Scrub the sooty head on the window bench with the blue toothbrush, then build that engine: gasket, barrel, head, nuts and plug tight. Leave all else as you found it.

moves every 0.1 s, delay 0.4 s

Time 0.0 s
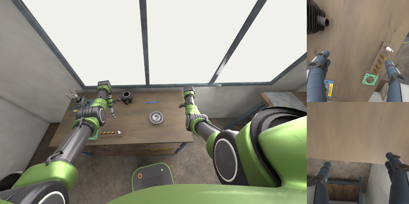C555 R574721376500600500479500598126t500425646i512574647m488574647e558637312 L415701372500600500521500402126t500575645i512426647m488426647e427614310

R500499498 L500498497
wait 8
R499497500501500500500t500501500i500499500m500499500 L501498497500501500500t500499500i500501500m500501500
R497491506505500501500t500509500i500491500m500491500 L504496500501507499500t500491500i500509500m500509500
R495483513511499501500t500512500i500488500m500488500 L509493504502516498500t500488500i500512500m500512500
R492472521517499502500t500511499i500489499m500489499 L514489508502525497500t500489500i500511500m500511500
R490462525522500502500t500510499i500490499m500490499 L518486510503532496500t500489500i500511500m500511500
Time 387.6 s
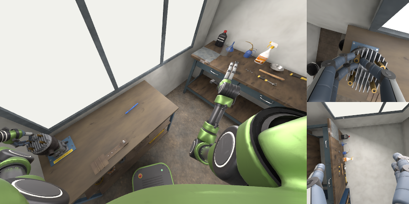C555 R622622392547500588500400500126t500413639i512586640m488585640e563653279 L286687304484599502540504591011t500515644i512483647m488491645e369614259

L501501499502442494500
L501500500501445497500
L501500501501462499500m500501500
hold
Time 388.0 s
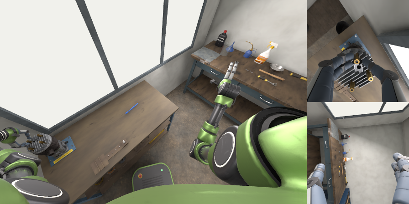C555 R622622392547500588500400500126t500413639i512586640m488585640e563653279 L286687304496600500472499596021t500519645i512482646m488480646e374621258

L501499500500494500500
L501499499
hold
Lt500496500i500504500m500505500
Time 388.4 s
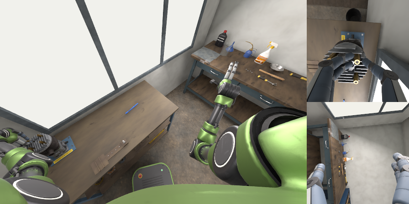C555 R622622392547500588500400500126t500413639i512586640m488585640e563653279 L285687304499600500430499571020t500519645i512482646m488482647e379626259

L502499499500502500500t500495500i500505500m500506500
L502498499500504500500t500495500m500506500
L501498499500506500500t500495500i500505500m500506500
L501498499500510501500t500495500i500505500m500506500
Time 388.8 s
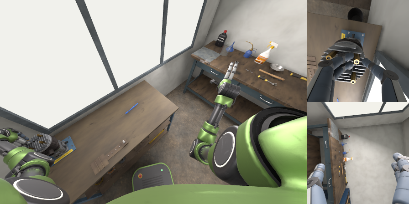C555 R622622392547500588500400500126t500413639i512586640m488585640e563653279 L285688304499600500428500569020t500519645i512482646m488482647e379626259

L502499499500520501500t500495500i500505500m500506500
L502499499500532502500t500501500i500499500m500503500
L502499499500544504500t500492496i500506497m500506497
L502499499500552506500t500484491i500512494m500511494
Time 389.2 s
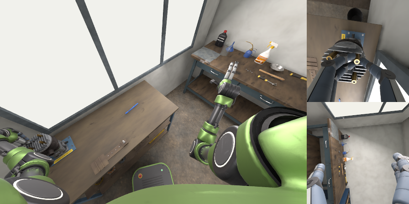C555 R622622392547500588500400500126t500413639i512586640m488585640e563653279 L285687304499600500432500573007t500513645i512487647m488489647e378625259

L503499499499556508500t500478488i500516492m500516491
L503498499498558509500i500515494m500514493
L504498498496558512500i500515493
L503497497494558513500
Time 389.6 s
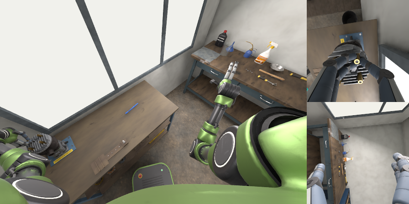C555 R622622392547500588500400500126t500413639i512586640m488585640e563653279 L286688304496600500466499594002t500511645i512490646m488494646e374622258

L503497497492557515500i500515493
L502497497491554515500
L501497497493538511500
hold
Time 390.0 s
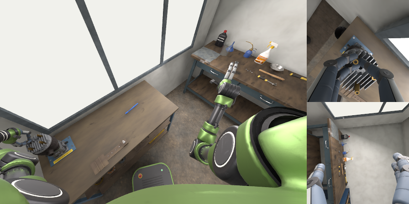C555 R622622392547500588500400500126t500413639i512586640m488585640e563653279 L287688304483598503542504591000t500508643i512490646m488501643e369615259

hold
hold
hold
Lt500486493i500512494m500501499
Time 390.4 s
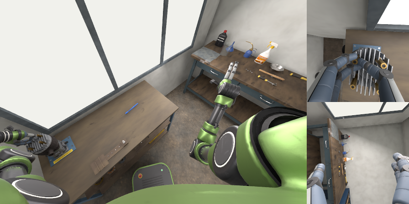C555 R622622391547500588500400500126t500413639i512586640m488585640e563653279 L287688304472596507578518560000t500507643i512491646m488503641e368613260

Lt500499498i500501498m500490503
Lt500513502i500489500m500477505
Lt500518503i500486501
Li500485501m500474507
Lt500514502i500489500m500467507
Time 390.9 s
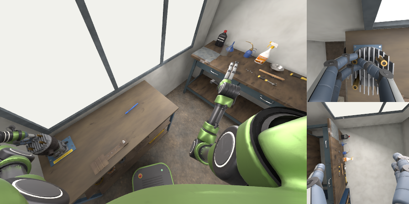C555 R622622391547500588500400500126t500413639i512586640m488585640e563653279 L287688304472596507579518558000t500507643i512491646m488503641e368612260

Lt500508501i500496500m500476503
Li500501500m500494500
Lt500504501i500502500m500504500
hold
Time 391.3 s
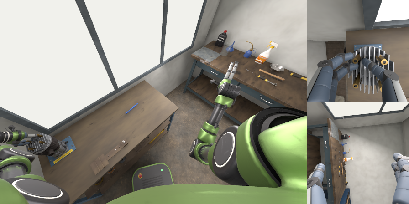C555 R622622392547500588500400500126t500413639i512586640m488585640e562653279 L286687304472596507579519558030t500524645i512475647m488479646e367612261

L502497499m500505500
L503490499
L507482499499499499500
L515473500499498497500t500498500
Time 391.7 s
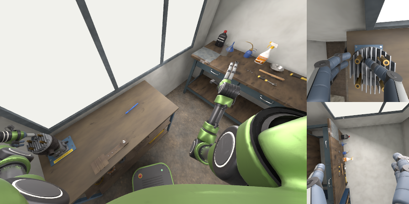C555 R622622392547500588500400500126t500413639i512586640m488585640e563653279 L286687304472596507579519558034t500526645i512476646m488473647e368612261

L529472502498496494500t500497499
L543475505497494493500t500497499
L555483508496493492500
L563492511496493493500t500499500
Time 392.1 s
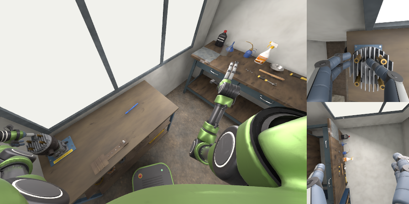C555 R622622392547500588500400500126t500413639i512586640m488585640e563653279 L288684304472596506579519559036t500529646i512476646m488476647e371616260

L566502512496494494500
L568510513497495496500
L567517512497497497500
L567521511497499497500
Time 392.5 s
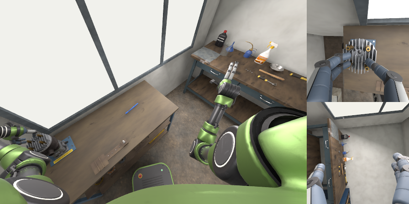C555 R622622392547500588500400500126t500413639i512586640m488585640e563653279 L303676306480598501576515563033t500526645i512476646m488476647e381628261

L566524509498502497500
L565526508498504496500
L565528507498505496500
L564528507498507496500
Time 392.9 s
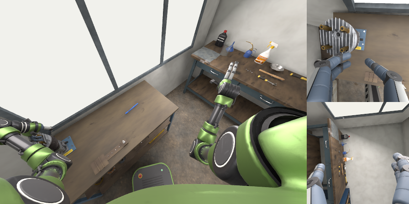C555 R622622392547500588500400500126t500413639i512586640m488585640e563653279 L326680311484599496573514567032t500525645i512476646m488476647e398641259

L564528506498508496500
L564528505498509496500
L564529504499509496500
L564529503499509496500
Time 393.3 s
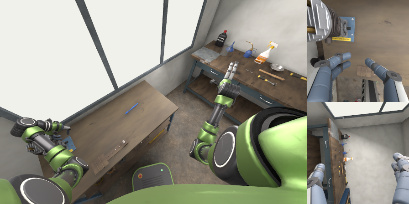C555 R622622392547500588500400500126t500413639i512586640m488585640e562653279 L352691314489599494577513562032t500525645i512476646m488476647e413648256

L564528502500509496500
L564528502500510496500
L564528502501510497500
L564529501501510497500
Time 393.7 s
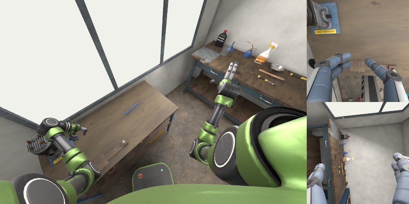C555 R622622392547500588500400500126t500413639i512586640m488585640e562653279 L371700316492599493583511554032t500525645i512476646m488476647e425653250

L565528500502510497500
L564528500502511496500
L564527500503511496500
L564527499504510496500
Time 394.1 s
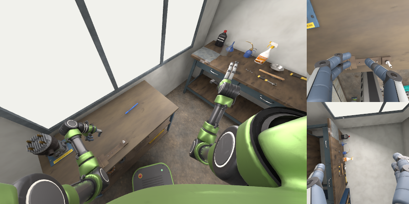C555 R622622392547500588500400500126t500413639i512586640m488585640e562653279 L394710317494600493590508544032t500525645i512476646m488476647e435655243

L559525498504509497500
L551521498504508497500
L536515498503506498500
L519508499
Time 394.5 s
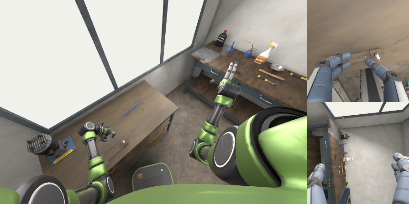C555 R622622392547500588500400500126t500413639i512586640m488585640e562653279 L417720317497600496595504532032t500525645i512476646m488476647e441656236

hold
hold
hold
hold
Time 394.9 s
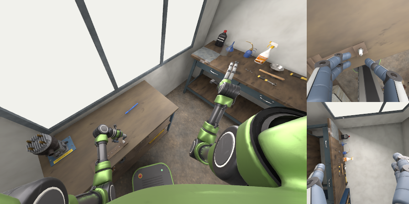C555 R622622392547500588500400500126t500413639i512586640m488585640e562653279 L434727317499600500597501523032t500525645i512476646m488476647e443656232

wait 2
L498500499
hold
L498500499
hold
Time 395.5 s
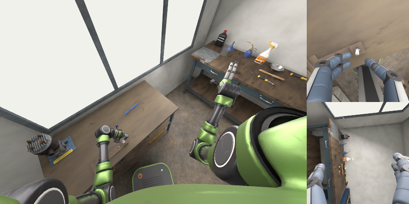C555 R622622392547500588500400500126t500413639i512586640m488585640e562653279 L434727317500600500597500523032t500525645i512476646m488476647e443656232

hold
L500505499
L500511499
L500519499
L500524499
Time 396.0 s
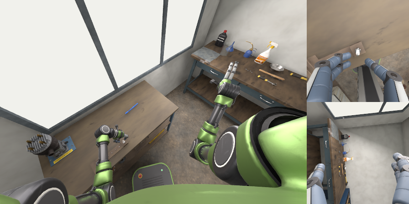C555 R622622392547500588500400500126t500413639i512586640m488585640e562653279 L434727317500600500597500523032t500525645i512476646m488476647e443656232

L500526499
L500526500
L500524499
L500521499
